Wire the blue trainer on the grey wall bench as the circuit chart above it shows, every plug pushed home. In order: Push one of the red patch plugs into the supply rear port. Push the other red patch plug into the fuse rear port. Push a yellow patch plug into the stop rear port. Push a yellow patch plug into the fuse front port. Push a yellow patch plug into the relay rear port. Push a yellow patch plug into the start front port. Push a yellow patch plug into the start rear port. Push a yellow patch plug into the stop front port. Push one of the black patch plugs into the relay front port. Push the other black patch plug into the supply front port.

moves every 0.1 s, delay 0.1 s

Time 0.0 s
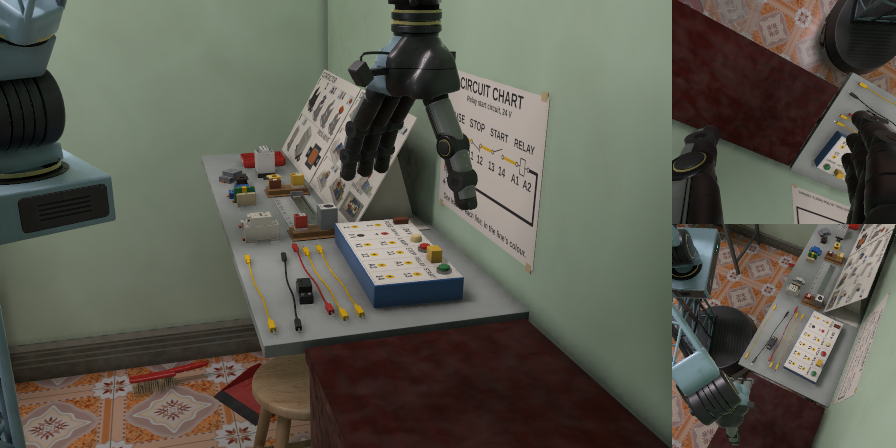C520 R523564465500600500438500579153t500408676i530590678m500590678r470590678e421449493

hold
Ri500503499r500503499
Ri500513494r500513494
Ri500520490r500520490
Ri500528482r500528482
Ri500522485r500522485
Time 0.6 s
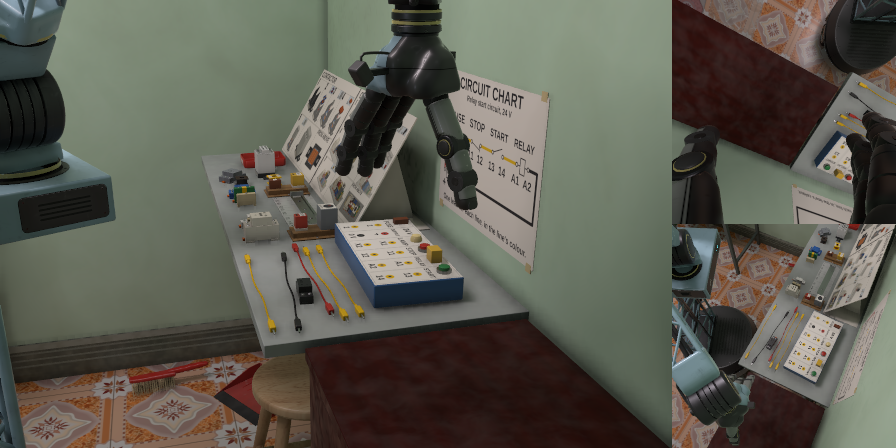C520 R523564466500600500438500579153t500408676i530609669m500590678r470609669e421449493

Ri500515489r500515489
Ri500508494r500508494
hold
hold
R499500502499500500500t500504500m500497500
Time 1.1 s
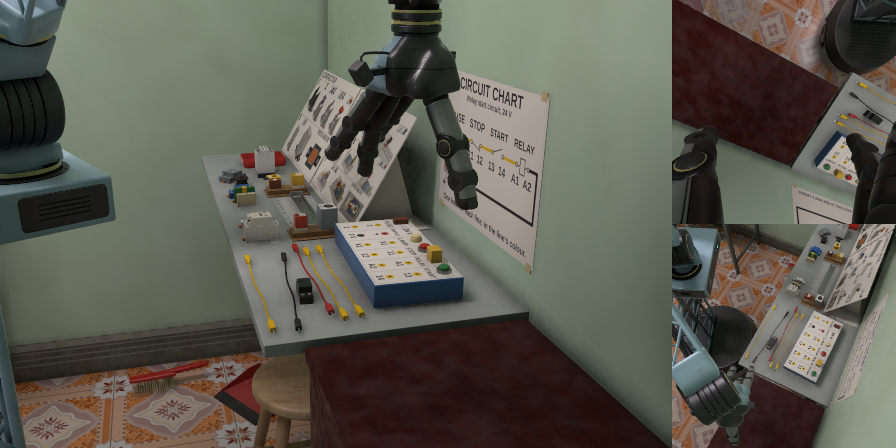C520 R523564466500600500438500579153t500407676i530624658m500590678r470624658e421449493

R498500505498500500500t500507500m500493500
R497500510496500500500t500510500m500490500
R495501514494500500500t500511500m500489500
R494505516493500500500t500510499m500490499
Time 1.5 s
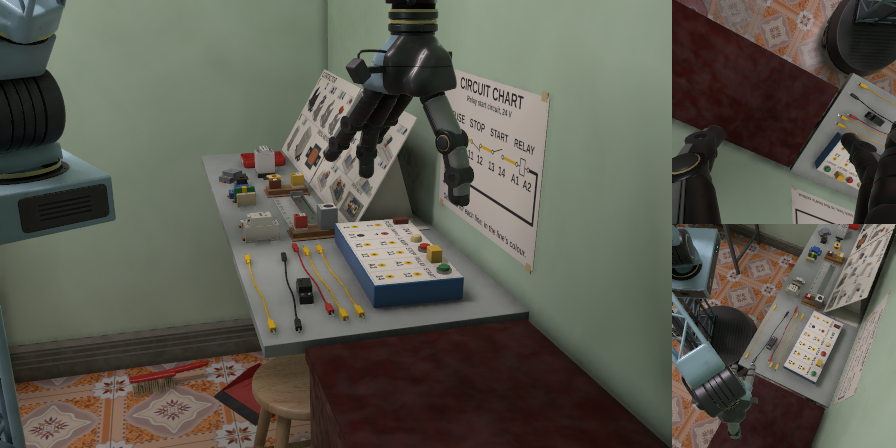C520 R522565469500600495438504579139t500417676i530624658m500580679r470624658e420447497

R495509515494500500500t500508499m500489499
R496514512495500500500t500507499m500489499
R496516511495500500500t500506500m500489500
R496516512495500500500t500507500m500489500
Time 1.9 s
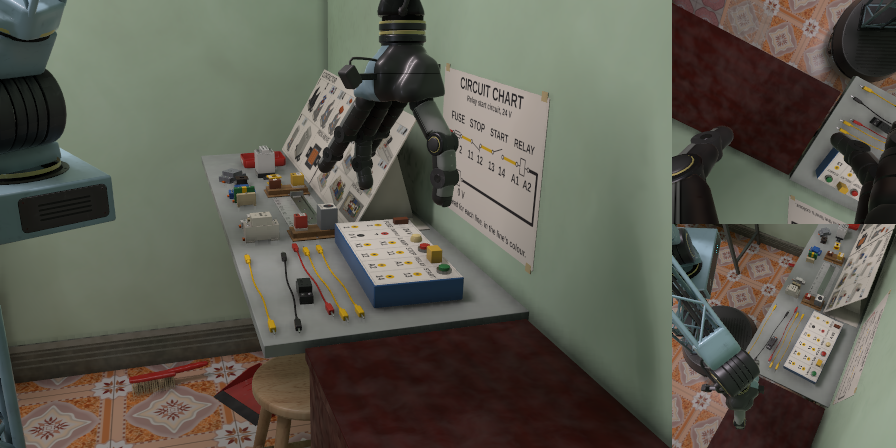C520 R520570475500599487438510578117t500426676i530624658m500566678r470624658e420446502

R496516512495500500500t500507500m500489500
R496517511495500499500t500508500m500489500
R496517510495500499500t500509500m500488500
R496516511495501500500t500509500m500488498
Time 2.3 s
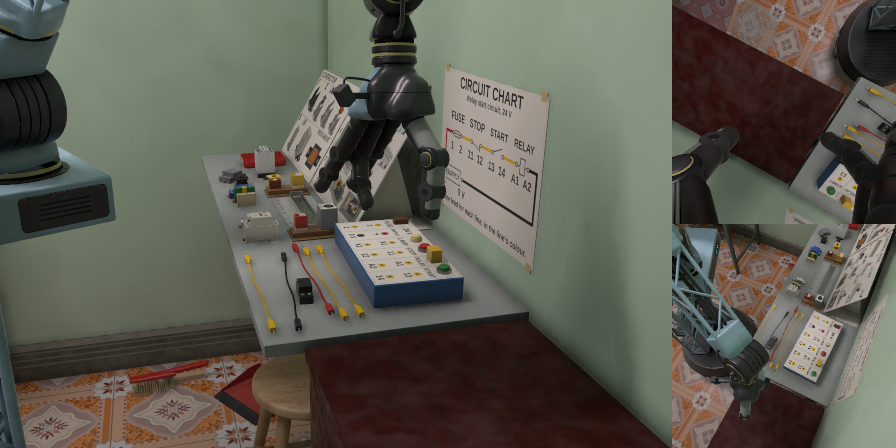C520 R519577479501598479439517577096t500434676i530624658m500553678r470624658e422446506

R496516511495501500500t500509500m500488492
R497517511495500500500t500509500m500488488
R496517511495500500500t500509500m500489485
R496517512495500500500t500509500m500490489
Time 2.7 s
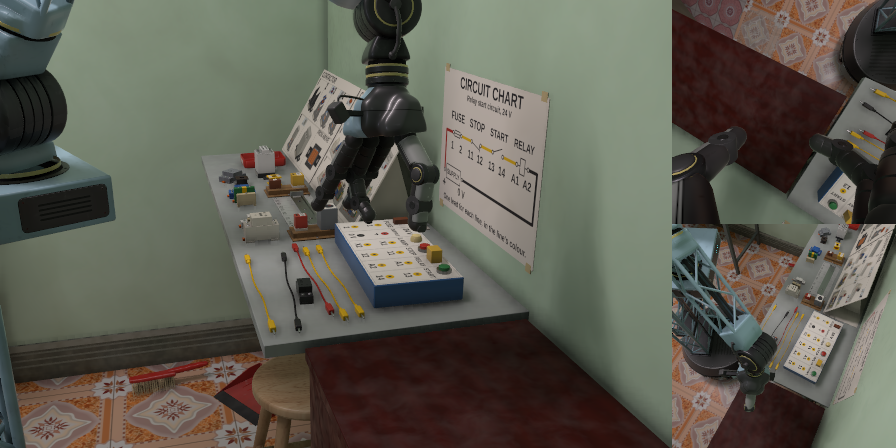C520 R517584484500596472439522576071t500444676i530624658m500537666r470624658e426447511

R496517512495500500500t500509497m500490494
R496517511495500500500t500511492m500490498
R496517511495500500500t500512487m500490499
R496517511495500499500t500511484m500495500
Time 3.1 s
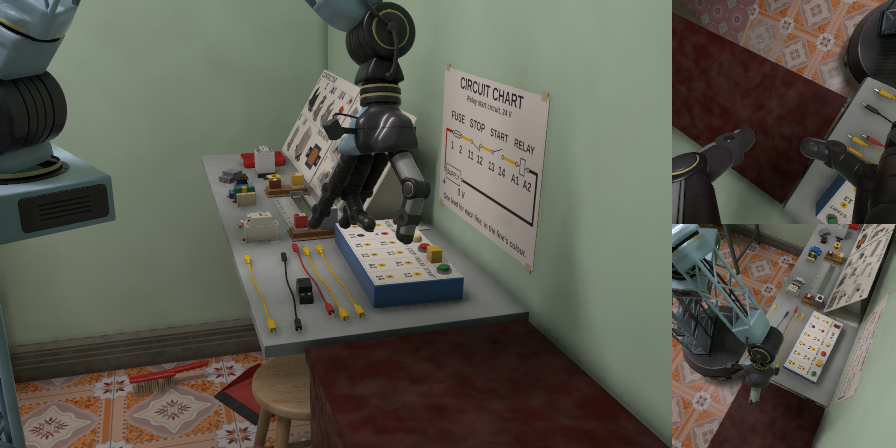C520 R515592488500594465439528574046t500457670i530624658m500525660r470624658e430448515

R496518512495500499500t500510488m500495500
R496518512495500500500t500509493
R496518512495500500500t500507498
R496517512495500500500t500506500
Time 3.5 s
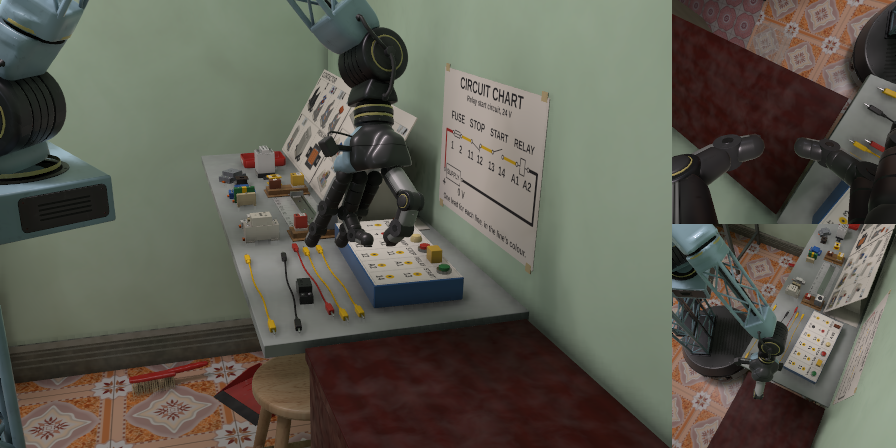C520 R514600493501591458439534572030t500468657i530624658m500521660r470624658e436451521

R496516511495500499500t500506501
R496516511495500499500t500506501
R496517511495500500500
R497516511496500500500t500501500
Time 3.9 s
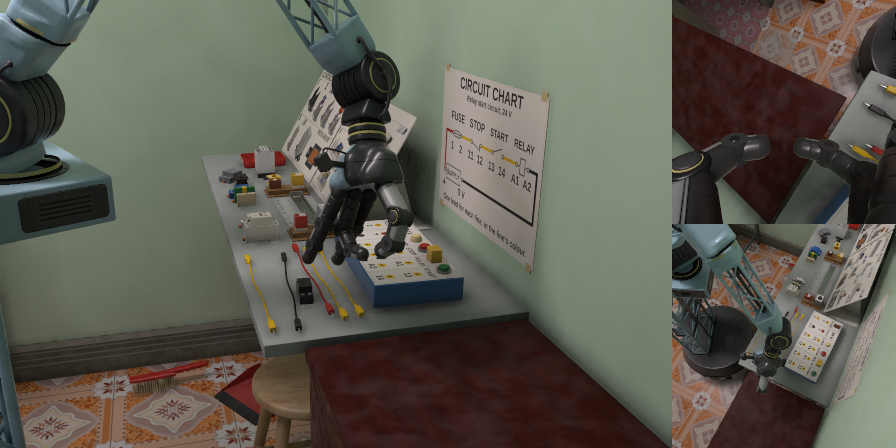C520 R512607498501588452440539570023t500474658i530624658m500521660r470624658e441454527

R497515510496500500500t500501499i500500499m500496499r500500499e512509509
R497514509497500500500t500501500i500501499m500500501r500501499
R496514508498500500500t500501500m500499500
R497512507498500500500t500502500i500505496m500502500r500505496
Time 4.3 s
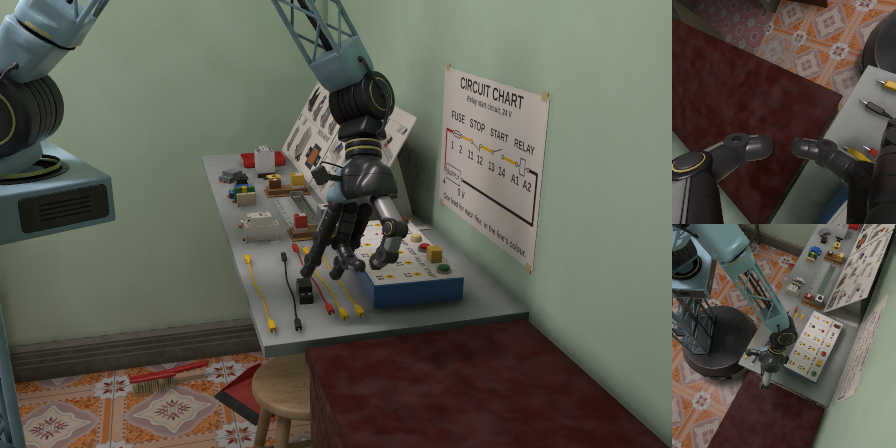C520 R511613501501585448440542568021t500475658i530622660m500519660r470622660e446458531

R498510505t500502500i500504496m500501500r500504496
R499510503499500500500i500502498r500502498
R500509500
R500508500
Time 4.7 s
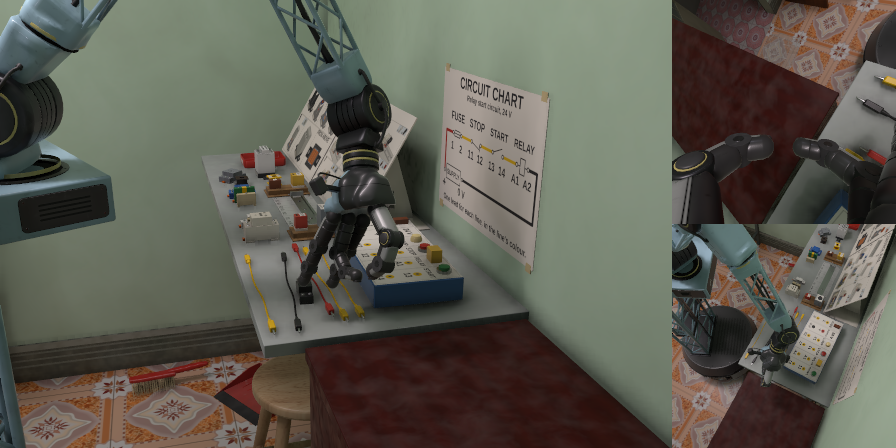C520 R510618503501584446440544567020t500477658i530625656m500520660r470625657e449460533

R499507500
R499506500
R500504500
hold
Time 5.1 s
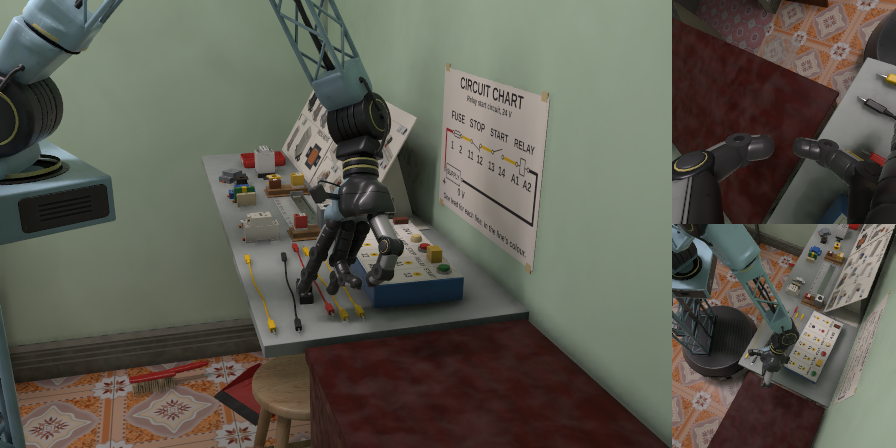C520 R510620503501584446440543567020t500477658i530625657m500520660r470625657e451462534

hold
R500501500
R500506499
R499510497
R499511497
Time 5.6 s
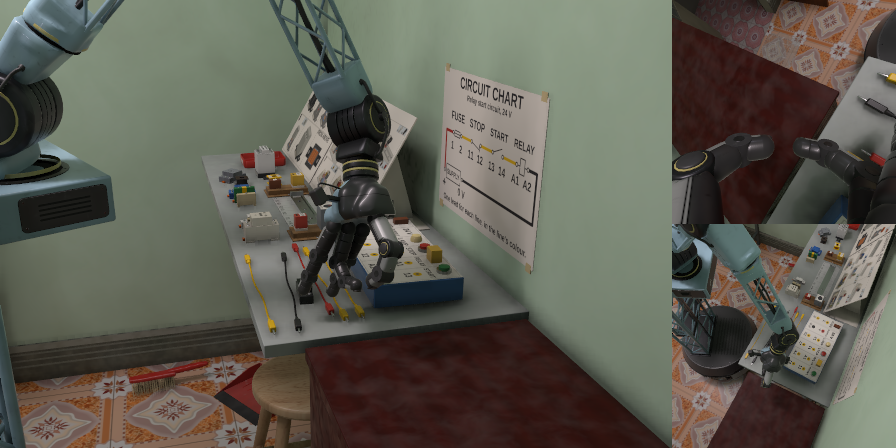C520 R510622502501584446440543567020t500477658i530625657m500520660r470625657e452463534

R499509498
R499507499
R499505499
R495503496
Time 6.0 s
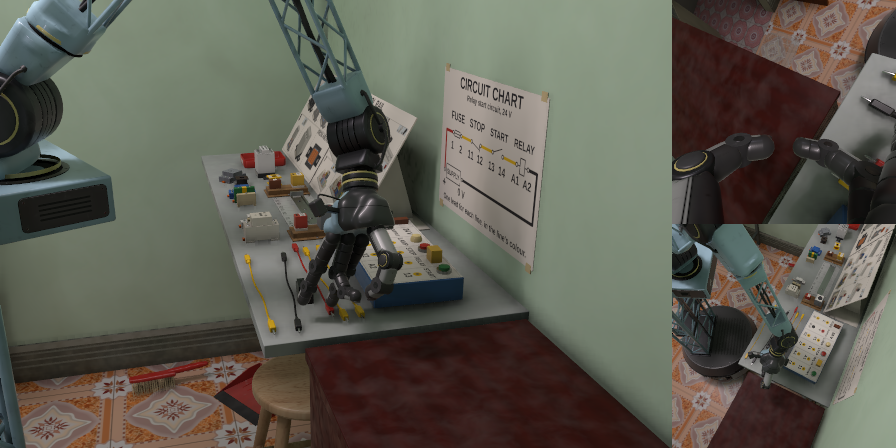C520 R510625502501585447440543567020t500477658i530625657m500520660r470625656e454465534

R491502493
R486502489
R484501486r500497502
R487499490r500497503
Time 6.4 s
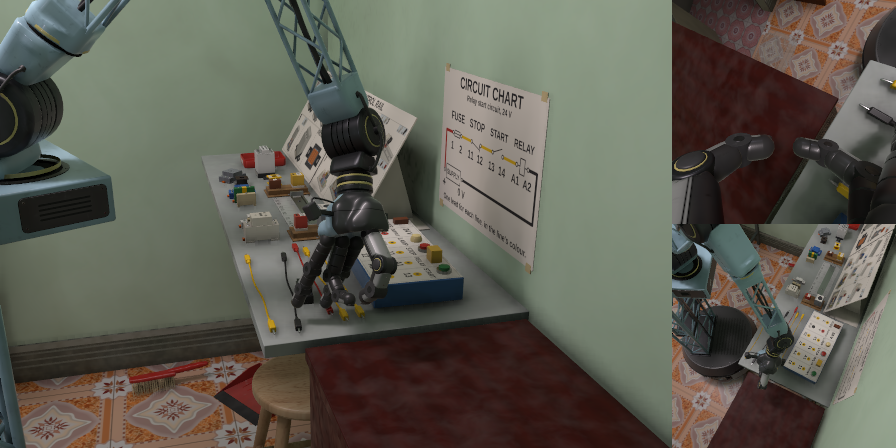C520 R506626498501585447440543568020t500477658i530625657m500520660r470626656e453463533

R493496495r500499501
R497492498
R500487499
R500483500r500502498
